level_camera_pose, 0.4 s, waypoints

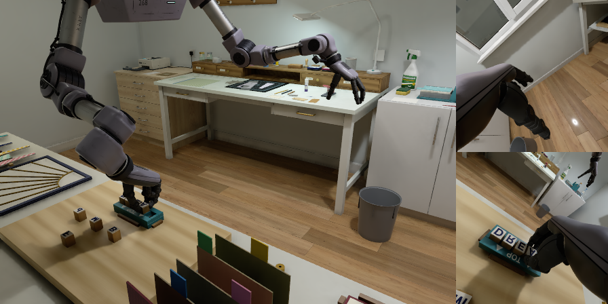R -235 460 766, -3 100 2, 62 0 78, 15, tips 15 32 124, 22 62 125, 5 62 125, -12 43 56, -28 40 51. L 430 322 1274, 0 100 0, -79 0 61, 96, tips 15 12 123, 26 -105 124, 5 -106 125, -16 -106 122, -40 -102 103. Base. Camera 530, -1 38 92, 100 3 0
R441615441497600502562500578015t500500500i500500500m500500500r500500500l500500500 L608581568500600500421500561096t500500500i500500500m500500500r500500500l500500500 B500500500

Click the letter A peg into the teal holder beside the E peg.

R441618442497600502562500578000t503530487i499483494m500485493l500499501 L608580569
